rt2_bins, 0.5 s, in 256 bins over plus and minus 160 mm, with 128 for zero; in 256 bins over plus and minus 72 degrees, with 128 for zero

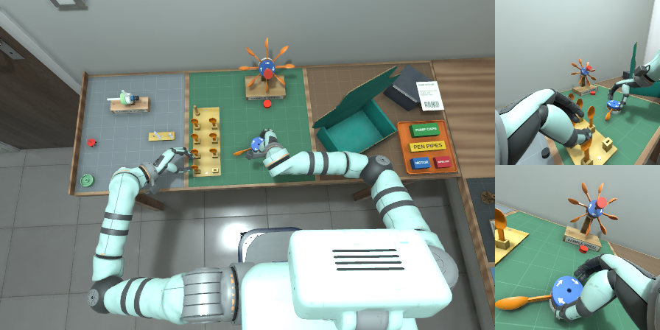R 496 86 40, 14 36 -92, 93 -36 0, 55, tips 14 3 105, 17 71 105, 3 70 105. L 414 322 115, -5 -73 -68, -95 24 -19, 21, tips 13 -22 104, 18 -56 105, 3 -56 105. Base. Camera 161 147 967, 27 -1 -96, -5 -100 0

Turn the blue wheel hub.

0 129 128 135 127 128 176 44 127 128 128 128 131 128 128 133 128 128 142 109 118 150 149 186 128 128 128 128 128 128 128 128 128 128 128 128
